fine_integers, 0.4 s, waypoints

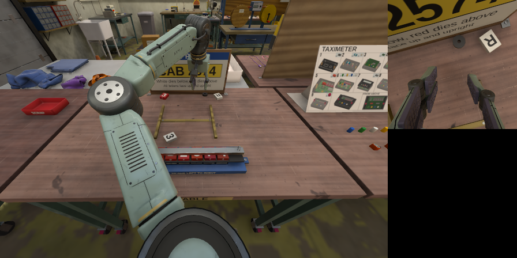R 862 -30 106, 27 -7 -96, -26 -96 -1, 49. Base. Head 0 45. Camera 237 0 419, 71 0 -71, 0 -100 0
86237,-3036,10589,30530,-4095,4294,4851,0,0,0,-24,7833

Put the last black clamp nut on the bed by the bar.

92402,-6841,6576,31225,3869,5353,4853,5,-5,0,-27,7831
